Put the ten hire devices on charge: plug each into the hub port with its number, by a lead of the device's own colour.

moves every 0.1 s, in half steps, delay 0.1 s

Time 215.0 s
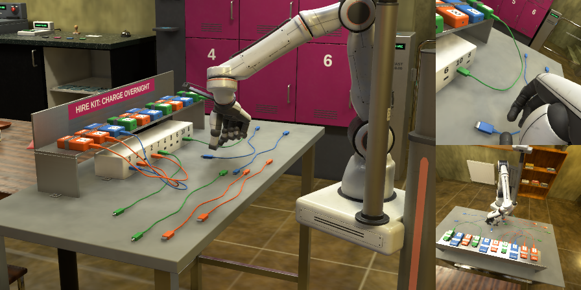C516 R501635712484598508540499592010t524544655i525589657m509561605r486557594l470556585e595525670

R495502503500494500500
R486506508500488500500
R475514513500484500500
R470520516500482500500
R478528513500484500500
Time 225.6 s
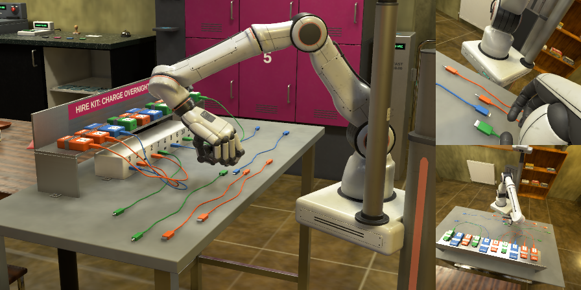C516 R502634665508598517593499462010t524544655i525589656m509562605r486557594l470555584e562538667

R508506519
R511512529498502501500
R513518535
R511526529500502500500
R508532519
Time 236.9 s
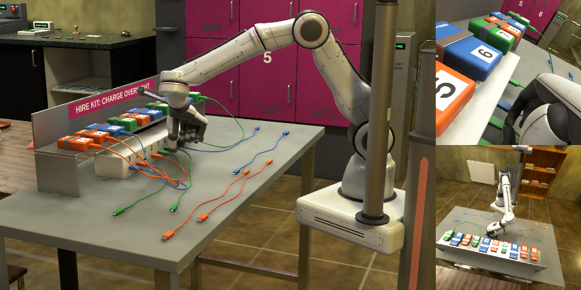C516 R467638716484598508540500592000t522555654i527576657m509562600r486558589l469556580e565536672

Ri499508500m500500503r500500503l500500503
Rt501495500i499506500m500500503
Ri500502500r500499502
R503496500t502496500i500502500l501499501
R509482499t502493501i499504500
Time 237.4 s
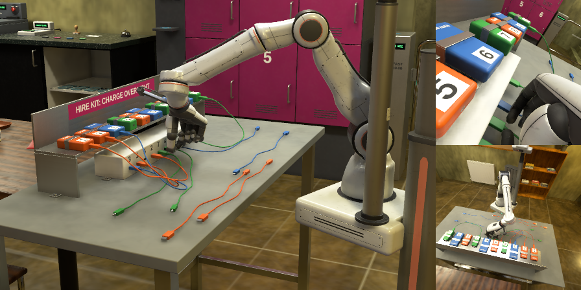C516 R467638716484598508539499592003t523549654i525585656m509562605r486557593l470556584e565536672

R520464498500502500500i499504500
R545446495502504499500t499498500
R570438488502502499500t499501500
R580440458503488500500
R579450425504472502500
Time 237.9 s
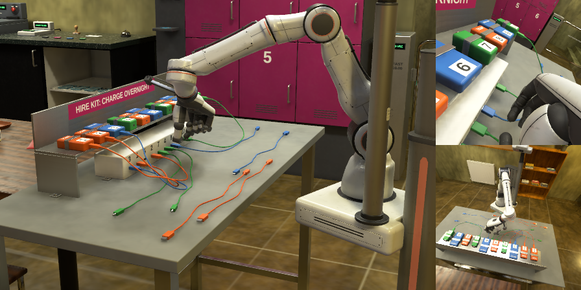C516 R473630715484598508540499591011t525543655i525589656m509562606r486557594l470555585e575531671

R566466399505462504500
R555476388502454503500
R545484383502450503500
R535488380500450503500
R524494375498450501500
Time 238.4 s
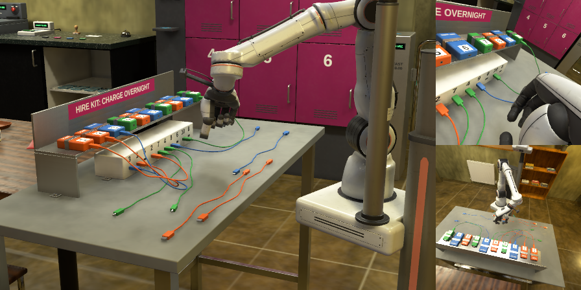C516 R490619691478597506510496599010t524544655i525589656m509562606r486557594l470555585e605523668

R514496375497452502500
R505500372496454501500
R499502374496458498500
R490504372496460498500
R485506371496460498500
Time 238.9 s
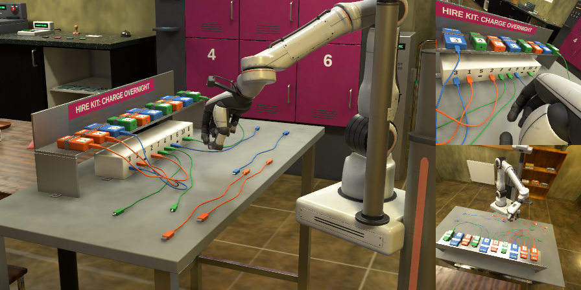C516 R494618654475597496464495593010t524544655i525589656m509562606r486557594l470555585e614523670

R480508375496462498500
R476510375496464498500
R471512376498466497500
R469512377498468497500
R468514378498468497500
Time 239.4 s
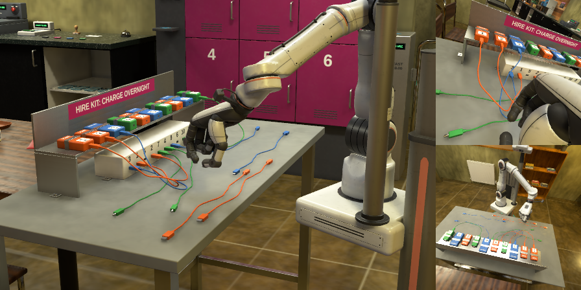C516 R489620623480597489437496578010t524544655i525589656m509562606r486557594l470555585e603524663

R467516377498466497500
R467520377499466498500
R469524380499468498500
R472532390499470498500
R476538407499472498500
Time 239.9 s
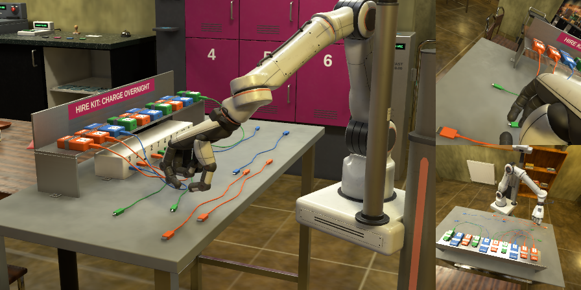C516 R481625589488598486417498556010t524544655i525589656m509562606r486557594l470555585e589528648

R484538436499478498500
R492532464497486500500
R498518487
hold
hold
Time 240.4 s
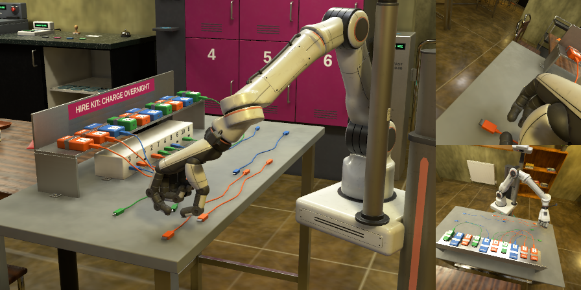C516 R477635571493599485408499539010t524544655i525589656m509562606r486557594l470555585e582533640

hold
hold
hold
R500502503
hold
R500500503
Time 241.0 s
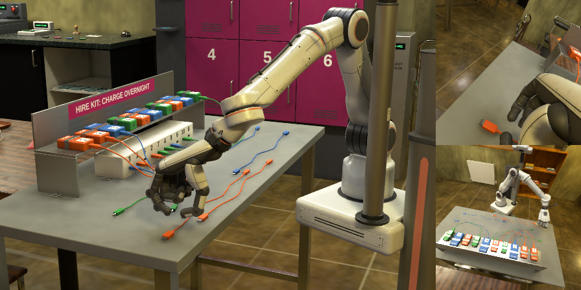C516 R477635571493598484408499539010t524544655i525589656m509562606r486557594l470555585e582533640

hold
hold
R497502495
R492508489
R489514481
R487518478
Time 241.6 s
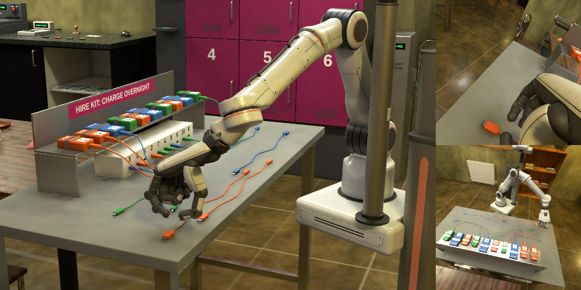C516 R475636570493598484408500539010t524544655i525589656m509562606r486557594l470555585e581534639

R490526485
R495532493
R499528498
R501520502
hold
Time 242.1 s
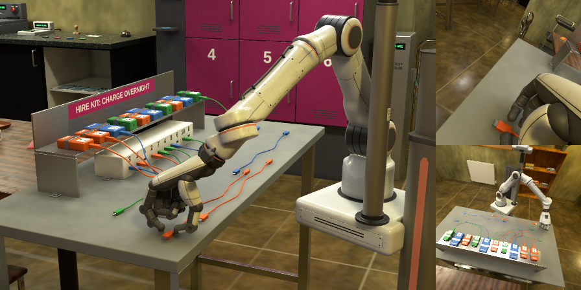C516 R473643566493598484408500539010t524544655i525589656m509562606r486557594l470555585e577537635

hold
R501498502
hold
Rt500503500i500497500
Rt500505500i501495500
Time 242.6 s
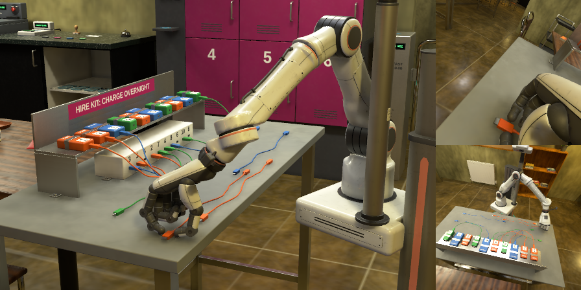C516 R473645566493598484408499539010t524544655i525589656m509562606r486557594l470555585e577537634

hold
Rt500503500i501495500
Rt500502500i500495500
Rt500503498i500496498m500500499r500500499l500500499
Rt501512493i502487492m500500496r500501496l500501497
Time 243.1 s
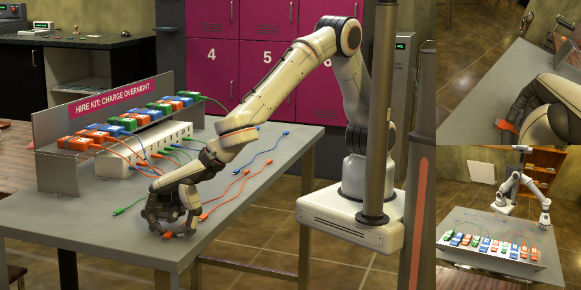C516 R473645566493598484408499539003t524549655i526583657m509562606r486557594l470555585e577537634

R501498502t503522488i504480487m500499495r500500496l501500496
Rt504523487i505478486m500500495r500500496l501501496
Rt504525488i503476486m500500495r500500496l501501496
Rm500500495r500501496l501501496
Rt504525487m500500496r500501496l501501497
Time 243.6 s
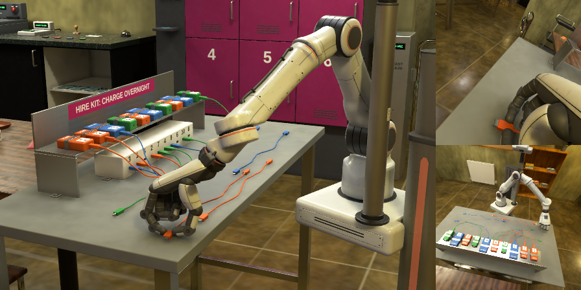C516 R473645566493598484408499539000t524550654i527582656m509561599r486557588l470556580e577537634

Rt504525486i505476485m500500496r500501496l500501497
Rm500500496r500501496l500501497
Rm500500496r500501496l500501497
R501492502
R501482502m500502498r499502498l500501498
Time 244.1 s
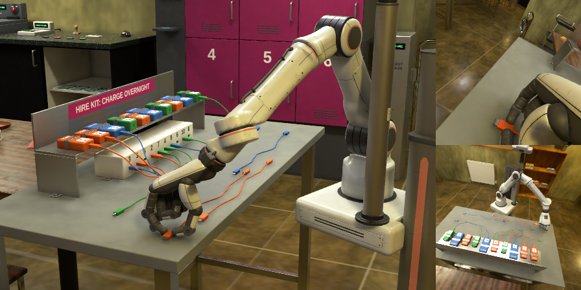C516 R473645566493598484408499539000t524550655i526582657m509561592r486558582l470558574e577537634

R503464505
R508446511498502501500
R511432529495510503500m500501499r500502499
R512428555495520503500
R508430580496530501500
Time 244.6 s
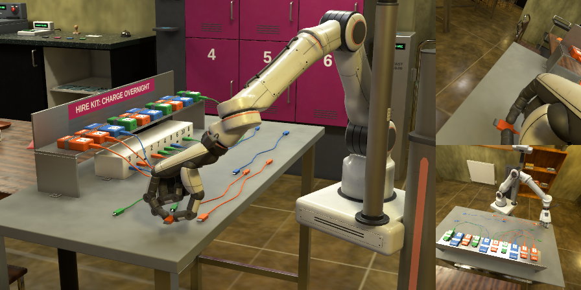C516 R474634569491598483409499542002t524550655i526582657m509563590r486560580l469559573e581534639

R503440598496536498500
R498450612497542495500
R496458616495544493500
R494462619495546493500
R494466619498546494500
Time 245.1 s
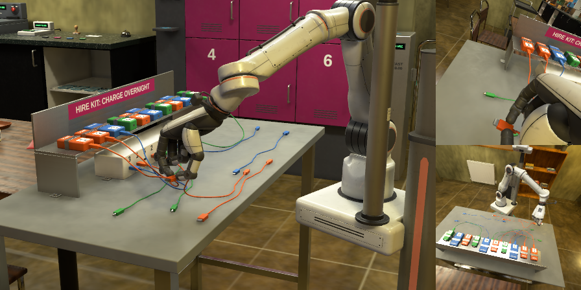C516 R475618595486597481429503570002t524550655i526582657m509564589r486561580l469559572e589528650

R491472619499548496500
R489476623499550496500
R488482621500548497500
R487486620502548496500
R485492621505550497500
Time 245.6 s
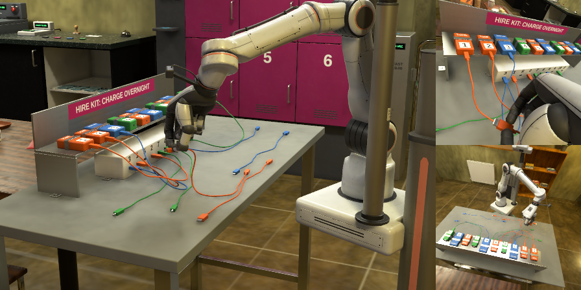C516 R472611627481597485465508593002t524550655i526582657m509564589r486561580l469559572e589527657

R483500622507552495500
R479508620508552497500
R477516619509552496500
R475526618510550493500
R475538613508546494500
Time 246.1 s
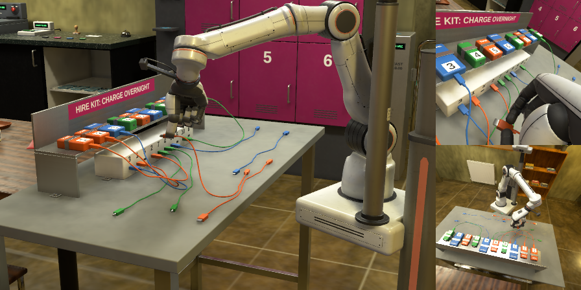C516 R467611659480598498512505599002t524550655i526582657m509564589r486561580l469559572e578530658

R472558598507538495500
R471578574506524498500
R473584548504512499500
R474576528
R475558517502498503500
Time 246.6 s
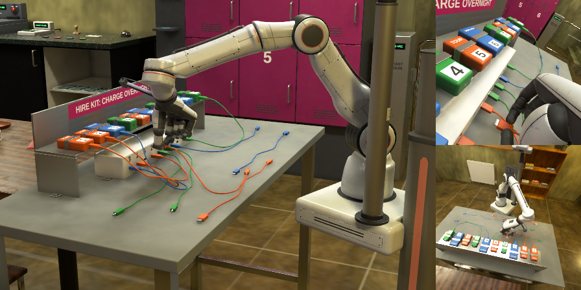C516 R460628682485599507540500592002t524550655i526582657m509564589r486561580l469559572e560539661

R479534512
R484516509
hold
hold
hold
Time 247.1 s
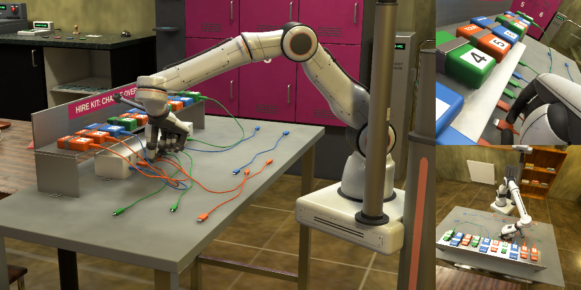C516 R454637686484598508539499592002t524550655i526582657m509564589r486561580l469559572e554544661

hold
hold
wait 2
R504498499
hold
hold
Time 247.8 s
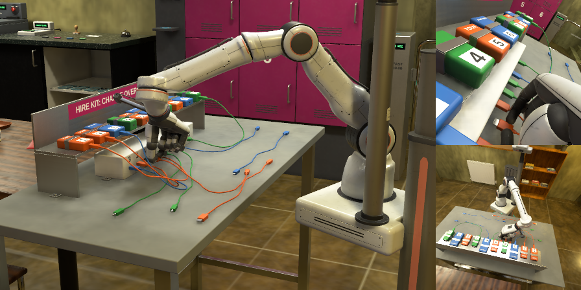C516 R454637686484598508539499592002t524550655i526582657m509564589r486561580l469559572e555544661

hold
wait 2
R494498502495506496500
R487500506491510491500
R487500506
R492500506499502498500
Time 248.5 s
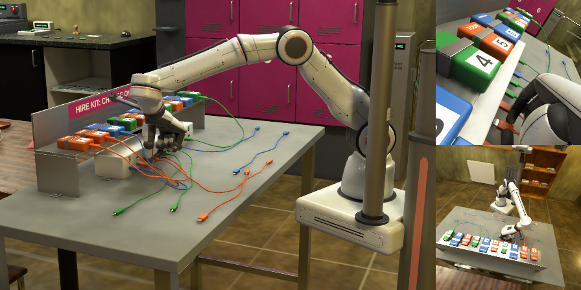C516 R453638686488599505543501590002t524550655i526582657m509564589r486561580l469559572e551546662

R495496503
R495498503502500503500
R495500503503502508500
R496502501503502510500
R496500501503500508500
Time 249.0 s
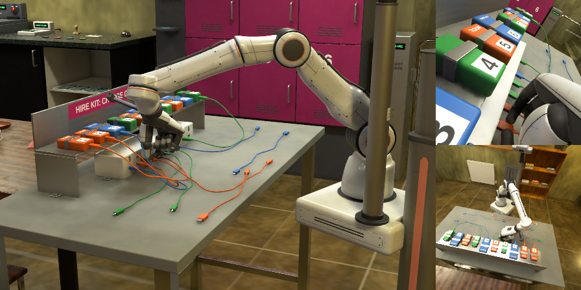C516 R451638687485599506545501590002t524550655i526582657m509564589r486561580l469559572e550548662

hold
hold
R497500502506500498500
R496500501512502496500
R496500501
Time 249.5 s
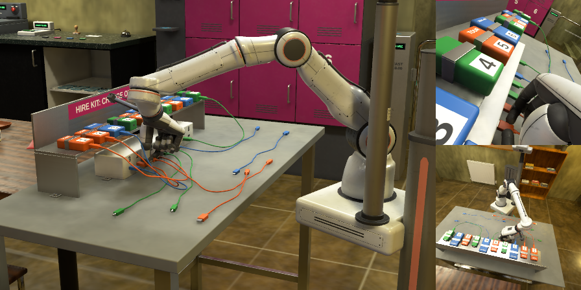C516 R451638687484598510545498589002t523550654i525582657m509564589r486561580l469559572e550548661

hold
R496502505490500507500
R496502505481500511500
R496500505484498509500
R495502503494498502500
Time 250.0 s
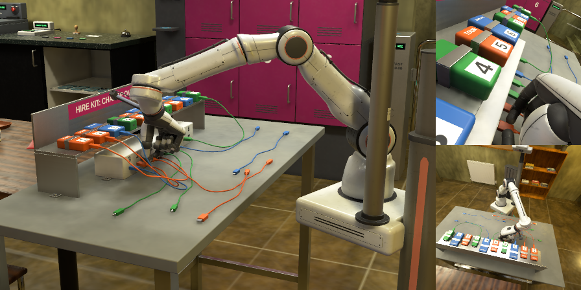C516 R451638687480598505546505589002t523550655i525582657m509564589r486561580l469559572e551546662

R496502501503500498500
R496502501509500496500
R496502501
hold
hold
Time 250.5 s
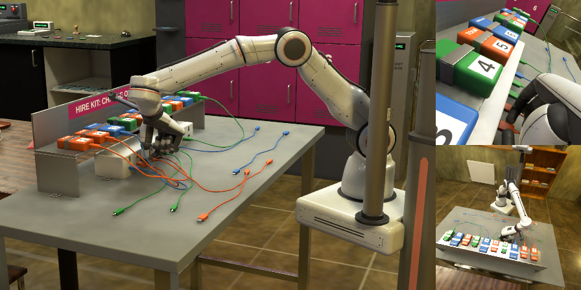C516 R450638687482598508546501589002t523550654i525583657m509564589r486561580l469559572e550547662

R497500502498498501500
R500500503496500501500
R500502503494500502500
R500502503492500503500
R498502504
R495502503
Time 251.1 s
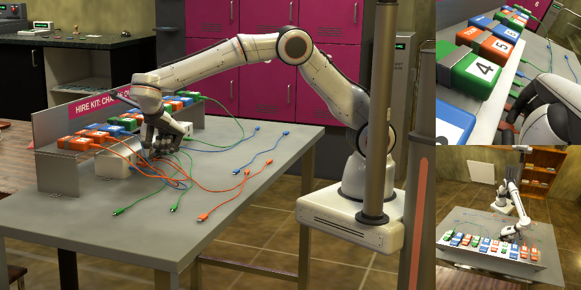C516 R450638687480598505546505589002t523550655i526582657m509564589r486561580l469559572e551546663

R494502502500500500500
R492502503503500500500
R492502503504500499500
R494502502506500498500t507524487i506475484
hold
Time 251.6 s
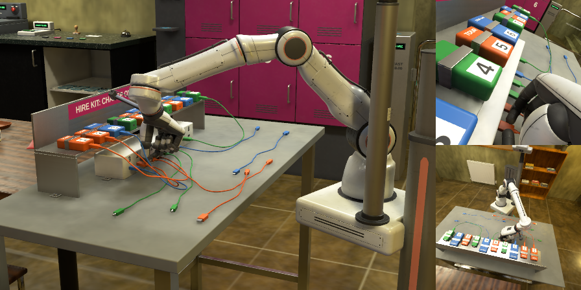C516 R450638687481598507547503588002t523551654i525583657m509564589r486561580l469559572e550547662

hold
hold
R498500504t504513494i503487493
R501500502t499500500i500499500
Rt500499500i500501500
Rt500498500i499502500
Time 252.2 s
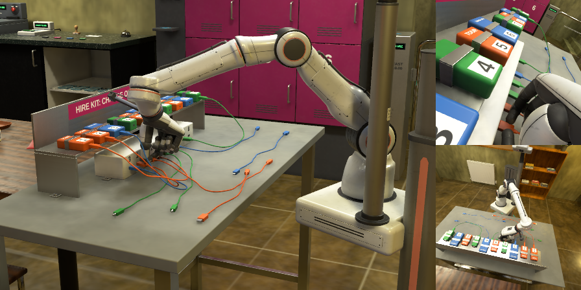C516 R450638687481598509547501588002t523550654i526583657m509564589r486561580l469559572e550547662

Rt501498500i500503500
R504500499t501497500i500503500
R515498497500494497500t500496500i499504500
R526498492499488496500t500496500i499504500
R527502490500490497500t499497500i499504500
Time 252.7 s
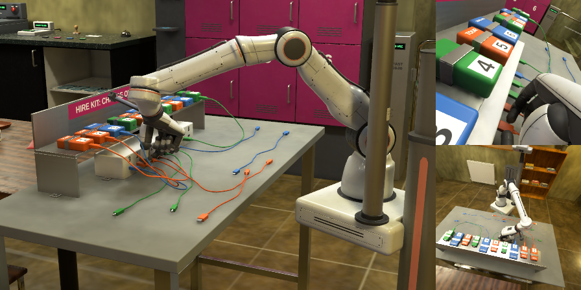C516 R451638687482598508545500589007t523547654i525586657m509564589r486561580l469559572e551547661

R523504491500492497500t500499500m500499502r500499501l500499501
R517504493t501501500i500499500m500499508r500496504l501498505
R512502496m500499508r500496506l500498504
R504500499500500500500m500500509r500498508l501498508
R503498500m500499508l500499505
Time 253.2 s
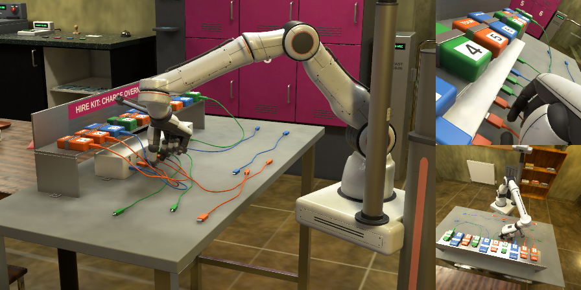C516 R456639685484598508539499592009t524545654i525588657m509563596r486558584l469557576e555543661

Rm500500503r500500504l500500504
Rm499500503r500500503l501500502
Rt500502500i500497500m499500503r500500505l501499504
R502500499t501504500i501495500l501499503
R502502499i501494500m500500502
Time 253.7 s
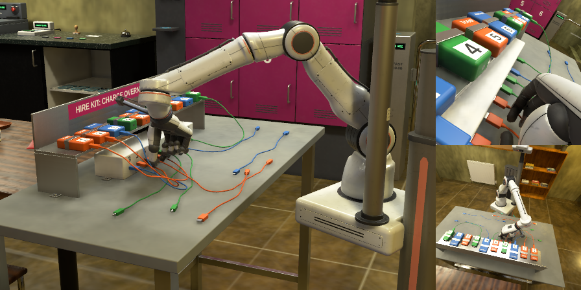C516 R456639685484598508539499592008t524546654i525588657m509562603r486557592l470556583e555543661

Rt500504500i501494499
Ri500494499
Rt500503500i501495500
R501498502t500503500i500495500
R500496503t500504500i500495500
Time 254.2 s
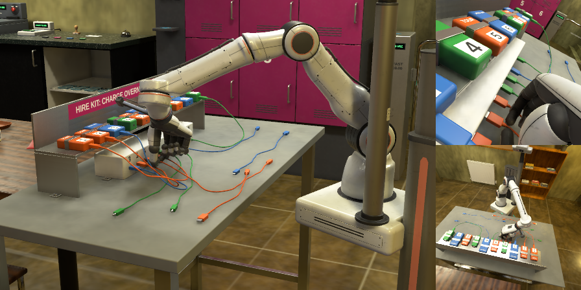C516 R456640685484598508539499592000t524551654i526579657m509562605r486557594l470555585e555543661

R496494505t500504500i500495500
R493492505t500504500i501495499
R493494505t500500499i500498499
R492494506t502510495i502489494m500500498r500500498l500501498
R490494507t503512494i503487493m500500496r500500496l501500496
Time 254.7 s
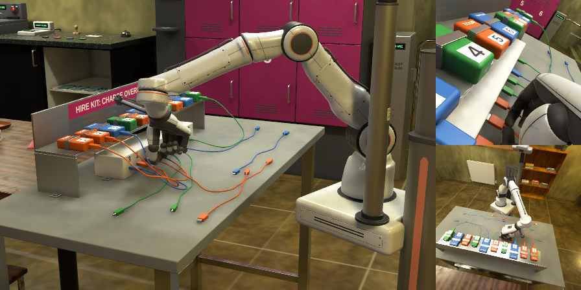C516 R455639685484598507540499592000t523554655i526576658m509562605r486557594l470555585e554544661

R489496508i503487493m500500495r500500496l501501496
R486496508t503509496i502489494m500500496r500500496l501501496
Rt501505498i499492496m500501497r500501497
Rl500500499
hold
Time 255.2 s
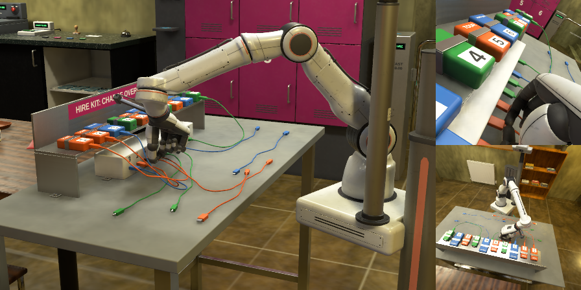C516 R454638686484598508540500592000t523556654i527576658m509562599r486557588l470557579e554544661

Rt502503499i501494497m500500501
Ri501495497r499500501l500500501
R497496502t502501499i501498498m500500503r499500502l500500502
R500498503t502497500i500504499m500499504r500500503l500500502
R501498502t501494500i499507499m500499505r500499504l500500502
Rt501494501i499508500m500500503r500500503l500500502
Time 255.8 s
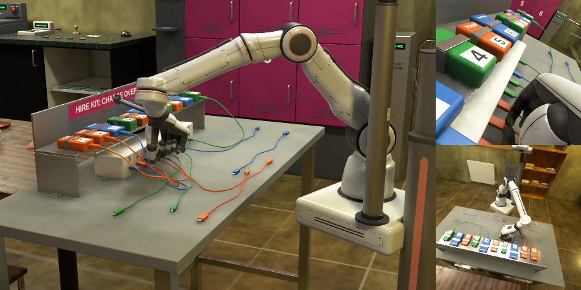C516 R454638686484598508540499592000t524554654i526578657m509562602r486558590l469556581e554544661

Rt501495501i499506500m500501503r500500503l500500502
Ri500502500r500500502
R500494500t502496500i500501499l501499501
R502480499t502495500i500502499l501499501
R505462497501502502500i499502500
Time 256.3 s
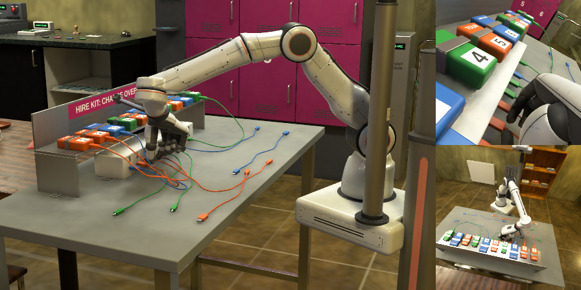C516 R454638686484598508539499592005t525547655i526585656m509562605r486557594l469556584e554544661

R510434490503506505500t499499500
R518414485506512505500t499501500
R549412475507528503500
R583430468507542500500
R604448463507552500500t500501500
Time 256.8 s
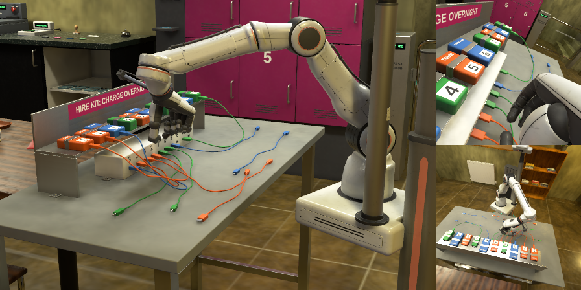C516 R459621683482598513549498587008t524545654i525587657m509562606r486557594l470555584e559540660

R616466462503558498500
R619484465499560496500
R621498466498562494500
R622510468495562493500
R620520469492562496500
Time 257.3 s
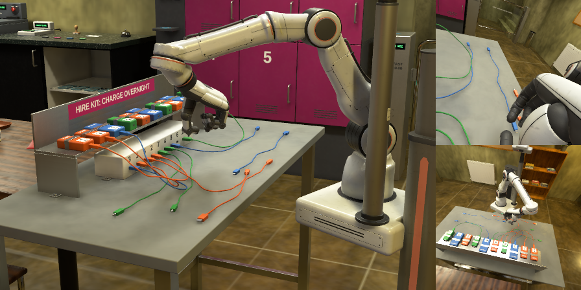C516 R492612673492597523589496546007t525546654i525587657m509562606r486557594l470555584e569534660

R616536474492562499500
R608552480492562499500
R584570487493554500500
R558576496496544501500
R533564501496530501500
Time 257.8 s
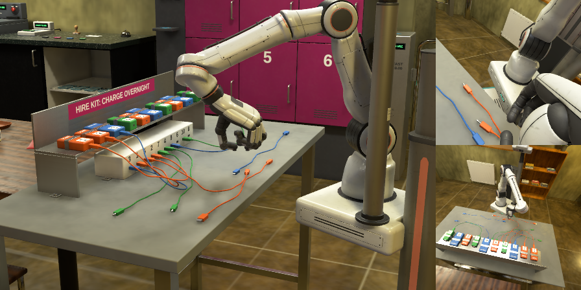C516 R519626667501598520600499495007t525546654i525587657m509562606r486557594l470555584e580529664

R515546504496518501500
R507524503
R504506502497502500500
hold
hold
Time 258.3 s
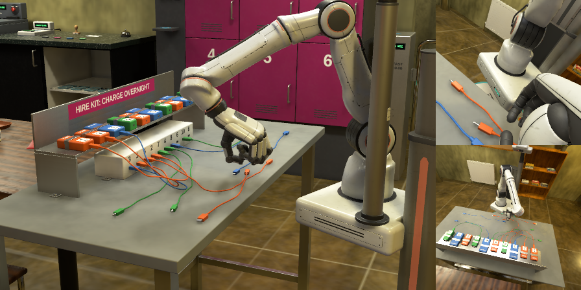C516 R522634668504598518599499484007t525546654i525587657m509562606r486557594l470555584e579529666

hold
hold
R501500502
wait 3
R501502509
R503506518
R504510529500498500500
R504514534
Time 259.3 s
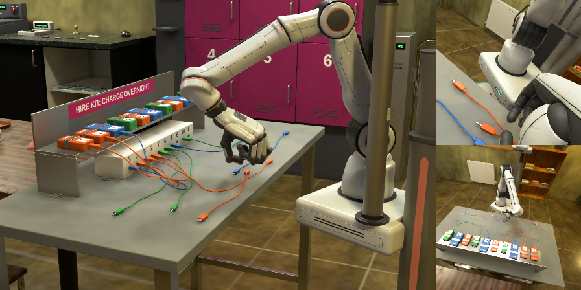C516 R522635669504598518599499484007t525546654i525587657m509562606r486557594l470555584e579529666

R504524529500498500500
R502530520
R503526510
R502520503
hold
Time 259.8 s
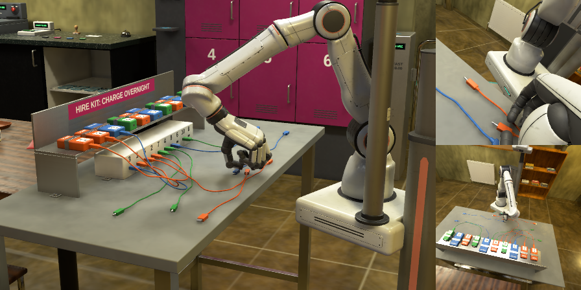C516 R522642676504598518599499485007t525546654i525587657m509562606r486557594l470555584e577530668

hold
R503502500
Rt499498502
hold
Rt499497502
R504502499
R510502500
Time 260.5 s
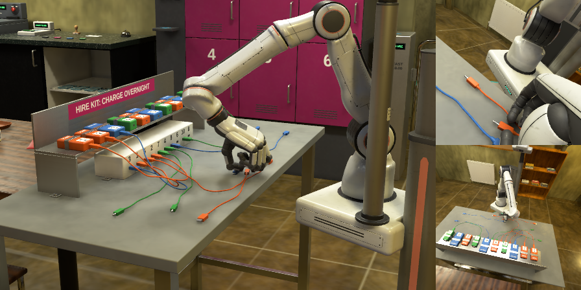C516 R522643676503598518599500485006t525548654i525587657m509562606r486557594l470555584e577530667

R519502499t499497502
R525502497
R522502497
R507504500
R498506501
